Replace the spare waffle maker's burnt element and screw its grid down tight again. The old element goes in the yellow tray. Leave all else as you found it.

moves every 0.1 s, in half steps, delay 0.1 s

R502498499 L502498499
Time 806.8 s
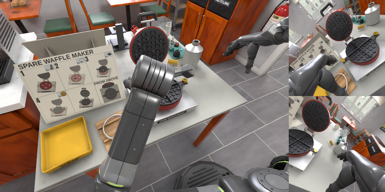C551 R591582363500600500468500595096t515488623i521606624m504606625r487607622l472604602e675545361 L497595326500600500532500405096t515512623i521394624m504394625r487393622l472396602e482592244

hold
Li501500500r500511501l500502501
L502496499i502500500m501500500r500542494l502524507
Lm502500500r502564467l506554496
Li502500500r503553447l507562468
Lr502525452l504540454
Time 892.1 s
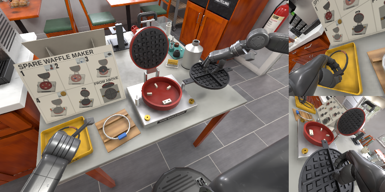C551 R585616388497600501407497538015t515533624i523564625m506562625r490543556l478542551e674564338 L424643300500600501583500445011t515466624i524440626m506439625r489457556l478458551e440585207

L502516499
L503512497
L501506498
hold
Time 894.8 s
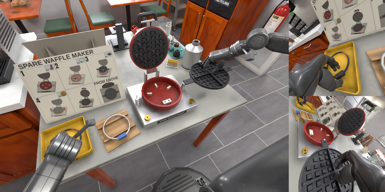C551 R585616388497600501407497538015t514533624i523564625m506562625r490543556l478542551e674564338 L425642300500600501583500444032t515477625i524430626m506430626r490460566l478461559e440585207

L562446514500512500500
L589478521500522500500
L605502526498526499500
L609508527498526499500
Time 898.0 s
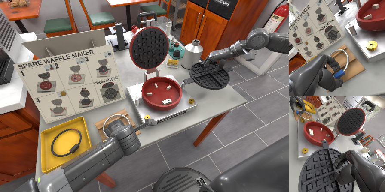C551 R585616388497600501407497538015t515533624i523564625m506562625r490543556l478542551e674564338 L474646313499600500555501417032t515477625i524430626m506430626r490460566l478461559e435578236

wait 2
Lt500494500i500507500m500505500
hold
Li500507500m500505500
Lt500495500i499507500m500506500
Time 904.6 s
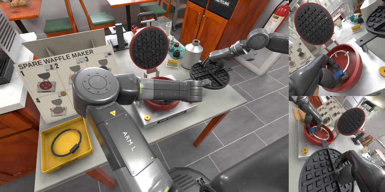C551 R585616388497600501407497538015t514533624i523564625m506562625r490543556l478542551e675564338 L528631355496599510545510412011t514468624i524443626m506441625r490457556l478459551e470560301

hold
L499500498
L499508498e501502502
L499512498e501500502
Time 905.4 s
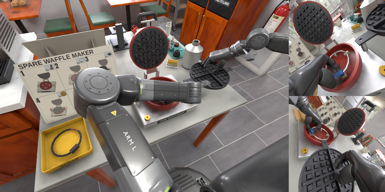C551 R585616388497600501407497538015t514533624i523564625m506562625r490543556l478542551e674564338 L528632356496599510545510411011t515468624i524442626m506441625r490457556l478459551e471561301

Lt501496499i500502499m500502499
Lt500501500i500499500m500499500
Lt500501500i500499500m500499500
Lt500502500i499498500m500498500
Lt500502500i500497500m500497500
Lt500505500i500493500m500494500r500501501l500501501
Li500493500r500501502
Lt500502500r500502506l500501504
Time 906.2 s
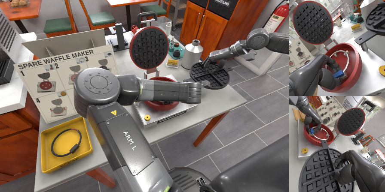C551 R585616388497600501407497538015t514533624i523564625m506562625r490543556l478542551e674564338 L528633356496599510545511412019t515472625i524438626m506437625r490457556l478459551e471561301

Lt500499500i500498499r500501504
Lt501499500r500503504l501501506
Lr500501505
L499494498l501501504
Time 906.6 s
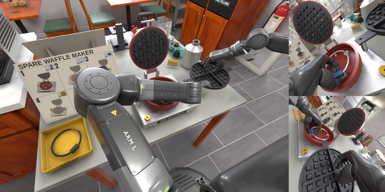C551 R585616388497600501407497538015t514533624i523564625m506562625r490543556l478542551e674564338 L528633356496599510545511412025t515473625i524433625m506434625r490459561l478460555e471561301

L497478495
L493458494r500500502
L484432490l500500501
L470420482501498498500e474454458
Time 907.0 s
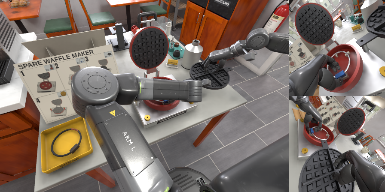C551 R585616388497600501407497538015t514533624i523564625m506562625r490543556l478542551e674564338 L527629355496599510545511412025t515473625i524433625m506434625r490460565l479461559e470559300

L442434468499492498500
L416464457495488497500
L400488449495484497500
L396496448494484498500e432506420
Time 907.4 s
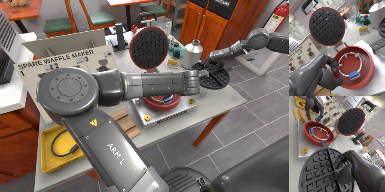C551 R585616388497600501407497538015t514533624i523564625m506562625r490543556l478542551e674564338 L517617350497600509549509414025t515473625i524433625m506434625r490460566l479461560e461553289

L396498446494484498500e438504413
L398496446494484498500
L398498446495484497500
L396498448495484497500
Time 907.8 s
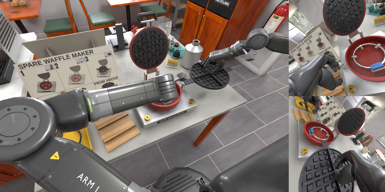C551 R585616388497600501407497538015t514533624i523564625m506562625r490543556l478542551e675564338 L497617340498600505559505419025t515473625i524433625m506434625r490460566l479461560e448555272

L400502449494486498500
Rt504528488 L409504453494486498500e472524418
L435516464496490499500e482520442
L464526480
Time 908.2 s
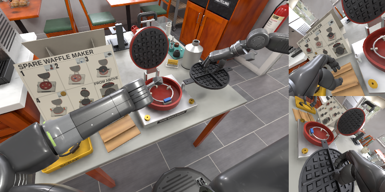C551 R585616388497600501407497538015t514533624i523564625m506562625r490543556l478542551e675564338 L477617330500600501567501425025t515473625i524433625m506434625r490460566l479461560e439561253

L488522491
L497510497
hold
hold
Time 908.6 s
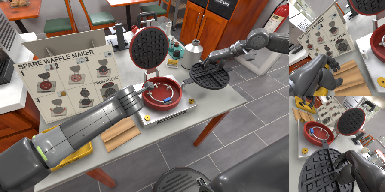C551 R585616388497600501407497538015t515533624i523564625m506562625r490543556l478542551e675564338 L472621328500600500568500427025t515473625i524433625m506434625r490460566l479461560e438563249

hold
R480492491
R457492484500498500500
R429494477e453468529
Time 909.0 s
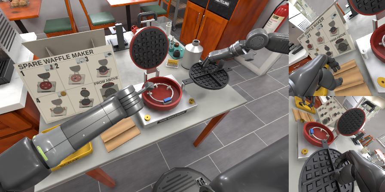C551 R583615387497600501407497538015t515533624i523564625m506562625r490543556l478542551e674564338 L473621328500600500568500427025t515473625i524433625m506434625r490460566l479461560e438563249

R414494473498498499500e439458534
R405492469
R403492468
R403494468500500500500
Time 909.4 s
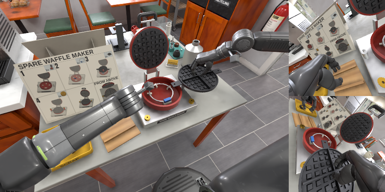C551 R566616383497600500407498537015t515533624i523564625m506562625r490543556l478542551e663557345 L472622328500600500568500427025t515473625i524433625m506434625r490460566l479461560e438563249

R405494469e414466529
R405494469498500499500e411464524
R405494469e408466519
R404492471500498500500e411474516
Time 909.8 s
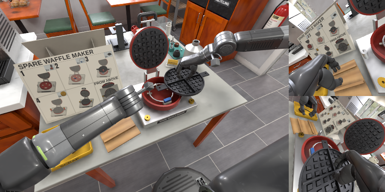C551 R546616377498600499407499536015t515533624i523564625m506562625r490543556l478542551e647550351 L472622328500600500568500427025t515473625i524433625m506434625r490460566l479461560e438563249

R407492469e408482513
R408492472500498500500e409486509
R416496472e416490505
R437502479e435494502
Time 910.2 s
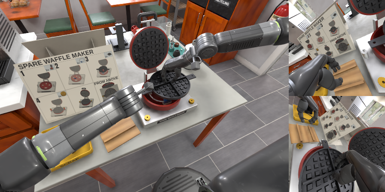C551 R528616371499600498406499535015t515533624i523564625m506562625r490543556l478542551e628546353 L472622328500600500568500427025t515473625i524433625m506434625r490460566l479461560e438563249

R466510487499500502500e462502502
R487506495e481502501
hold
R502494499
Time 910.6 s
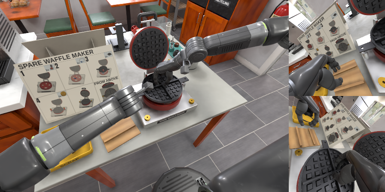C551 R520618369498600498406499535015t515533624i523564625m506562625r490543556l478542551e619546354 L472622328500600500568500427025t515473625i524433625m506434625r490460566l479461560e438563249

hold
hold
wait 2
R506494500
hold
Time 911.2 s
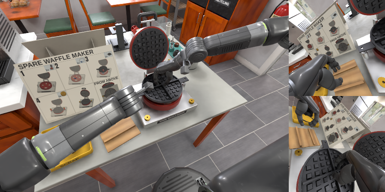C551 R520618369498600498406499535015t515533624i523564625m506562625r490543556l478542551e619546354 L472622328500600500568500427025t515473625i524433625m506434625r490460566l479461560e438563249

hold
hold
R504498499
R504504499
R504508499t502528489m499485493
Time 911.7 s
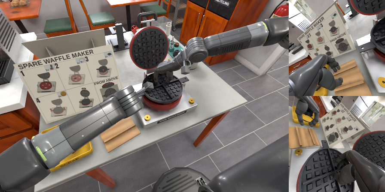C551 R521619369498600498406499535015t515533624i523564625m506562625r490543556l478542551e619546354 L472622328500600500568500427025t515473625i524433625m506434625r490460566l479461560e438563249

R502508499
R502502499
hold
hold
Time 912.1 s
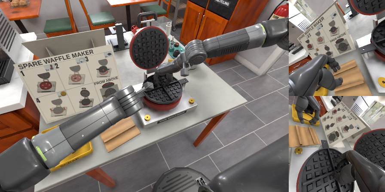C551 R521621369498600498406499535015t514533624i523564625m506562625r490543556l478542551e619547354 L472622328500600500568500427025t515473625i524433625m506434625r490460566l479461560e438563249

R502500499
R502508499
R502512499
R502510499
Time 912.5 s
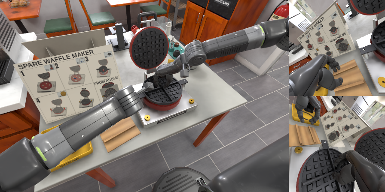C551 R521623369498600498406499535015t514533625i523564625m506562625r490543556l478542551e619547355 L472622328500600500568500427025t515473625i524433625m506434625r490460566l479461560e438563249

R502504499
hold
hold
R503500497t501515495i500495498m499492496 L508498500t500505500i500495500m500494500
Rt500499500i500499500m500499500 L514500502t500506500i500494500
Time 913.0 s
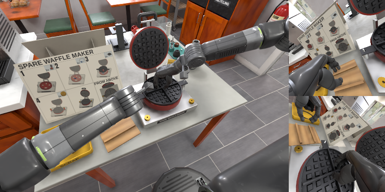C551 R521625370498600498406499535015t514533624i523564625m506562625r490543556l478542551e618548355 L472622328500600500568500427025t515473625i524433625m506434625r490460566l479461560e438563249

Ri500501500m500501500 L520502501m500494500
R502496499t500498500i500501500m500502500 L526506503
R505480497t500498500i500502500m500502500 L532508504m500499500
R509464496500496500500t500498500i500503500m500503500 L538508506
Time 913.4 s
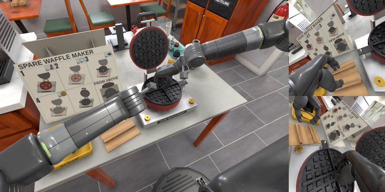C551 R521624369498600498406499535019t514530625i523566625m506564625r490543556l478542551e618548355 L475623328500600500568500427037t515479625i524427625m507427625r490460566l479461560e438563252

R532458490500480500500t501490500i500509500m500508500r500499504l501498502 L544508505
R558464484500462500500t501491500i501508500l501498503e571526506 L548512506e517488552
R584478481502444501500i501504500r500498507l501498506 L552512507
R595490475502434499500i500499500 L552512507
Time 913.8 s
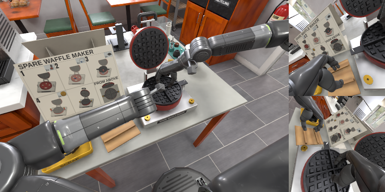C551 R526618368498600498403499523034t515523625i523573625m506571625r490542559l479540553e626550355 L483625330500600500568500427037t515479625i524427625m507427625r490460566l479461560e441561261

R602498473502428499500r500500504l500499503 L552514507
R600500473501426498500i500499500r500500502l500500502e575558497 L547514508
R596504474501426498500r500500502l500500502 L544510507
R590514474501430498500 L540508504
